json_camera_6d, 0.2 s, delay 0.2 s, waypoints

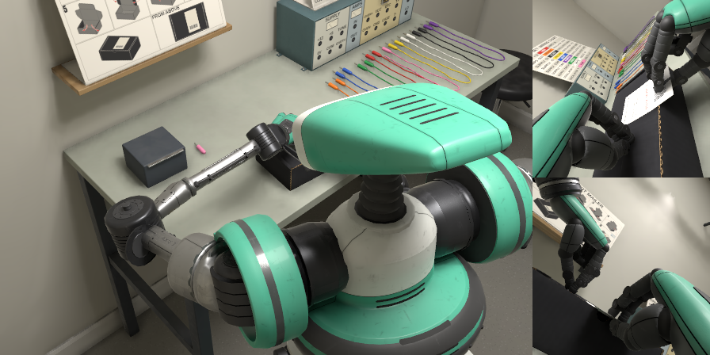R 173 -67 1439, -55 -16 82, -27 -89 -36, 0, tips 15 40 124, 25 53 126, 7 54 125, -9 40 61, -21 39 55. L 70 -78 1439, 2 37 93, -55 78 -29, 0, tips 13 -46 122, 23 -50 125, 7 -53 126, -10 -42 58, -22 -41 53. Base. Camera 1862, 0 -73 -68
{"right": {"position": [0.173, -0.067, 1.439], "rotation": [-0.788, 0.417, -0.453, -0.268, -0.894, -0.358], "gripper": 0.000, "thumb": [0.015, 0.040, 0.124], "index": [0.025, 0.053, 0.126], "middle": [0.007, 0.054, 0.125], "ring": [-0.009, 0.040, 0.061], "little": [-0.021, 0.039, 0.055]}, "left": {"position": [0.070, -0.078, 1.439], "rotation": [0.832, 0.510, -0.220, -0.555, 0.779, -0.292], "gripper": 0.000, "thumb": [0.013, -0.046, 0.122], "index": [0.023, -0.050, 0.125], "middle": [0.007, -0.053, 0.126], "ring": [-0.010, -0.042, 0.058], "little": [-0.022, -0.041, 0.053]}, "base": [0.000, 0.000, 0.000]}

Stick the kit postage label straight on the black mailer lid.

{"right": {"position": [0.171, -0.075, 1.436], "rotation": [-0.785, 0.417, -0.458, -0.288, -0.900, -0.327], "gripper": 0.001, "thumb": [0.015, 0.046, 0.122], "index": [0.023, 0.048, 0.124], "middle": [0.006, 0.050, 0.124], "ring": [-0.010, 0.042, 0.058], "little": [-0.021, 0.041, 0.052]}, "left": {"position": [0.068, -0.073, 1.445], "rotation": [0.832, 0.509, -0.220, -0.554, 0.775, -0.304], "gripper": 0.000, "thumb": [0.016, -0.048, 0.122], "index": [0.022, -0.047, 0.124], "middle": [0.006, -0.049, 0.123], "ring": [-0.010, -0.041, 0.058], "little": [-0.021, -0.041, 0.052]}, "base": [0.000, 0.000, 0.000]}
